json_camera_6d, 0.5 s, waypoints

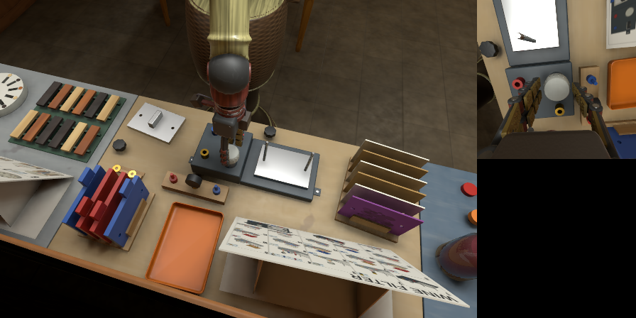R -23 -25 786, -2 50 86, -33 81 -48, 60. Base. Camera 785, 2 -50 -87
{"arm": {"position": [-0.023, -0.025, 0.786], "rotation": [0.945, 0.290, -0.149, -0.325, 0.814, -0.481], "gripper": 0.060}, "base": [0.000, 0.000, 0.000]}

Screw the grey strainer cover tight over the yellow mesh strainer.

{"arm": {"position": [-0.023, -0.025, 0.785], "rotation": [0.976, -0.181, 0.123, 0.218, 0.846, -0.486], "gripper": 0.060}, "base": [0.000, 0.000, 0.000]}
